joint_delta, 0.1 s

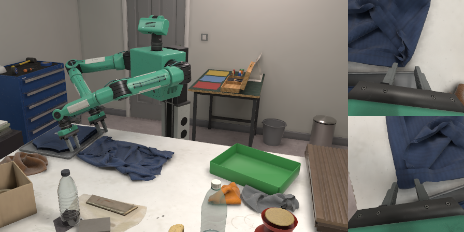R joints 81 43 -112 117 -92 46 -39, 426 -93 862, -15 42 -89, 95 32 -1, 42. L joints 85 -9 -120 45 -79 86 -18, 667 -8 861, -13 35 -93, 94 33 0, 43. Torso joints 690. Base. Camera 1420 1571 1687, -65 -67 -35, -72 69 2

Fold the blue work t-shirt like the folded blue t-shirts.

R554481498536480557579502 L543550525588508474527500 T498 B500500500
